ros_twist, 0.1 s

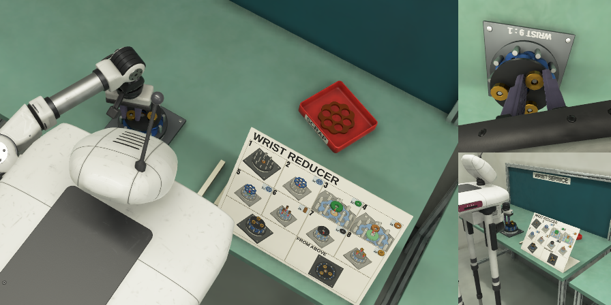R 515 238 101, 0 0 -100, -35 94 0, 24. Base. Camera -302 -385 1791, 44 18 -88, 50 -86 7

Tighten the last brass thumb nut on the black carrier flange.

twist: {linear: {x: -0.003, y: 0.004, z: -0.001}, angular: {x: 0.00, y: 0.00, z: -2.21}}
gripper: {position: 0.000}
cmd_vel: {linear: {x: 0.000, y: 0.000}, angular: {z: 0.00}}
